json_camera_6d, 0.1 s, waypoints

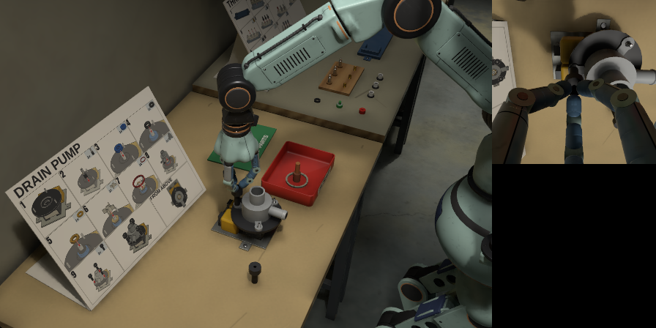R -21 41 1246, 0 76 65, 59 53 -61, 8, tips 0 -12 146, 10 6 147, -10 6 147. Base. Camera 976, 1 -76 -65
{"arm": {"position": [-0.021, 0.041, 1.246], "rotation": [0.805, -0.386, 0.452, 0.594, 0.528, -0.607], "gripper": 0.008, "thumb": [0.000, -0.012, 0.146], "index": [0.010, 0.006, 0.147], "middle": [-0.010, 0.006, 0.147]}, "base": [0.000, 0.000, 0.000]}

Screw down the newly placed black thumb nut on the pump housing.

{"arm": {"position": [-0.021, 0.045, 1.249], "rotation": [0.546, -0.546, 0.636, 0.838, 0.360, -0.410], "gripper": 0.008, "thumb": [0.000, -0.013, 0.148], "index": [0.010, 0.006, 0.147], "middle": [-0.011, 0.006, 0.148]}, "base": [0.000, 0.000, 0.000]}
